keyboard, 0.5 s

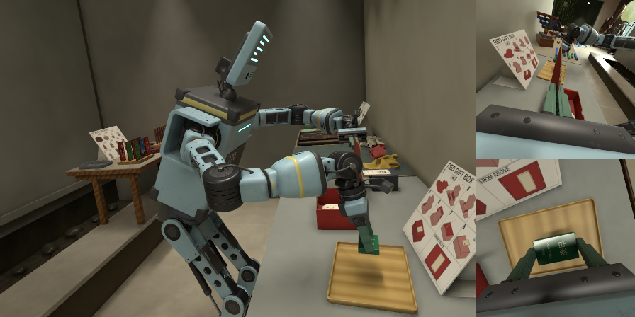R 297 430 798, 25 96 -10, -35 0 -94, 79. L 430 289 1284, -22 26 -94, -97 -1 23, 2. Base. Camera 546, -2 22 98, 99 11 0

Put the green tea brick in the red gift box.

R> a17 r3 w134 q5 x6
